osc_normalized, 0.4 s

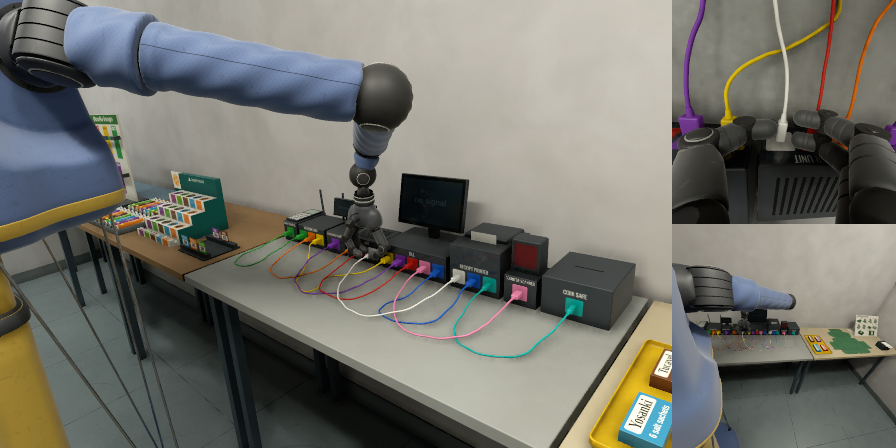R 729 -415 35, 10 9 -99, 13 99 10, 17, tips 0 -19 157, 15 20 160, -15 20 160. Base. Camera -369 -1118 570, 77 56 -31, 57 -82 -9

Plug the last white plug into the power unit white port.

[-0.123, 0.021, 0.216, 0.000, 0.000, 0.000, 0.70, 0.000, 0.000, 0.008, 0.000, 0.000, 0.000, 0.000, 0.000, 0.000, 0.000, 0.000, -0.002]
